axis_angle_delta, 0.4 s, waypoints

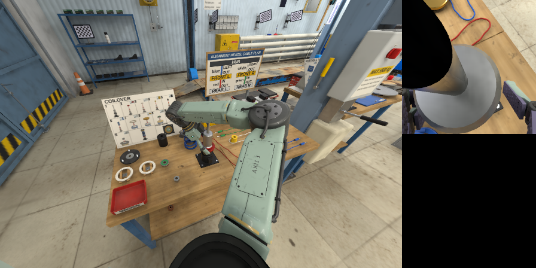R 719 138 121, 18 -55 -82, -98 -21 -8, 91. Base. Head 17 41. Camera 237 25 623, 72 22 -66, 30 -96 0

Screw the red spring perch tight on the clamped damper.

position: 0.3 -0.1 0.1; rotation: 0.00 0.00 1.00 41.6
base: 0.0 0.0 0.0
head: -0.2 0.0
